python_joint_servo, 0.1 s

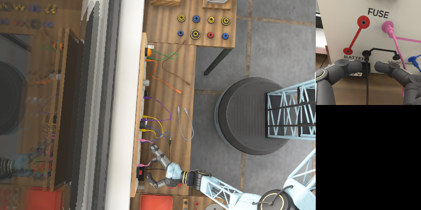R joints -51 87 -19 85 56 -54 86, 830 331 101, 95 -12 -28, -9 -99 14, 24, tips 0 -25 157, 30 124 157, 0 22 160, -30 123 159. Torso joints 805. Base. Camera 793 118 1467, 0 -9 -100, -100 -3 1
arm.servo_j([-0.884, 1.525, -0.328, 1.485, 0.986, -0.938, 1.500])
arm.gripper.move(0.024)
arm.move_thumb(0.000, -0.025, 0.157)
arm.move_index(0.030, 0.124, 0.157)
arm.move_middle(0.000, 0.022, 0.160)
arm.move_ring(-0.030, 0.123, 0.159)
torso.move(0.805)
base.move(0.000, 0.000, 0.000)

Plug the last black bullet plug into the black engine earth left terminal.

arm.servo_j([-0.855, 1.435, -0.293, 1.539, 0.986, -0.791, 1.437])
arm.move_thumb(0.000, -0.025, 0.158)
arm.move_ring(-0.030, 0.125, 0.157)
